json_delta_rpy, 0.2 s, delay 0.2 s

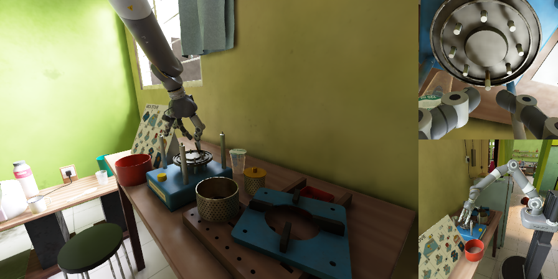R 705 128 201, 34 7 -94, -15 99 2, 17, tips 0 -21 176, 30 124 157, 0 19 178, -30 125 157. Base. Camera 233 -449 400, 67 69 -28, 70 -71 -7

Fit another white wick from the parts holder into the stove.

{"arm": {"position": {"x": 3.4, "y": 1.1, "z": -9.4}}}
